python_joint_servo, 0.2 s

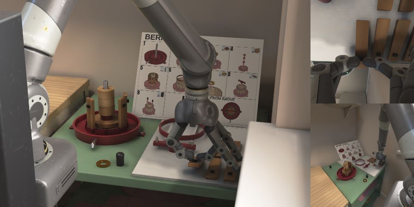R joints 15 31 -33 118 14 43 13, 402 -326 54, 0 -2 -100, 1 -100 2, 5, tips 0 -17 158, 30 111 168, 0 11 160, -30 111 168. Torso joints 694. Base. Camera -818 -510 683, 91 22 -36, 24 -97 1
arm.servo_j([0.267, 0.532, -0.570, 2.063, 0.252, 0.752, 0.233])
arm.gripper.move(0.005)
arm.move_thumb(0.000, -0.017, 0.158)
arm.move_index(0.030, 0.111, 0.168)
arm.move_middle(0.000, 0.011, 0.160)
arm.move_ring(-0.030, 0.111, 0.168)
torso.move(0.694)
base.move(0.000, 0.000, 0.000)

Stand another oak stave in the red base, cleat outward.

arm.servo_j([0.238, 0.489, -0.604, 2.054, 0.192, 0.813, 0.250])
arm.gripper.move(0.000)
arm.move_thumb(0.000, -0.016, 0.157)
arm.move_middle(0.000, 0.009, 0.159)
arm.move_ring(-0.030, 0.116, 0.164)
